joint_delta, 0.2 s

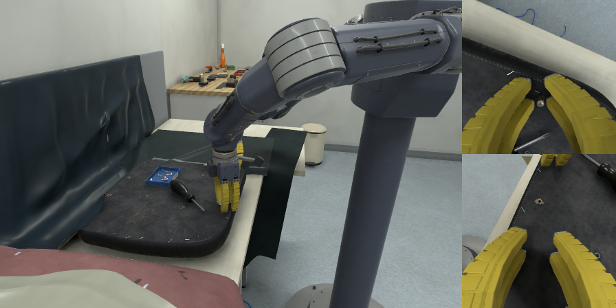R joints 36 30 -53 101 -121 71 -65, 521 3 95, 1 77 -64, 100 1 2, 31. L joints 91 34 -125 104 -113 66 -113, 530 201 80, -4 -2 -100, -26 97 -1, 15. Camera 548 957 563, -3 -92 -39, -100 3 1

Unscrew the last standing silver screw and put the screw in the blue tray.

R498498499493502500497499 L515486472495517490329485
